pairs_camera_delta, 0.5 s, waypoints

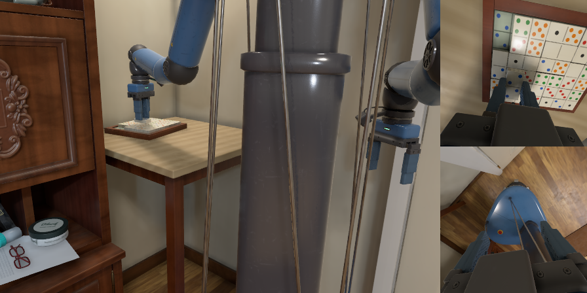R 409 61 816, -2 96 26, 36 25 -90, 94. L -294 -115 1269, -1 96 26, 48 -22 85, 28. Base. Camera 1078, 2 -96 -26

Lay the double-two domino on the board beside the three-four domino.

R: position x=+0 y=+0 z=+0 | L: position x=-90 y=+3 z=+9 rotation rx=-0.1 ry=-1.5 rz=+0.2 grip=-6 | base forward=+0 left=+0 turn_left=+0.0
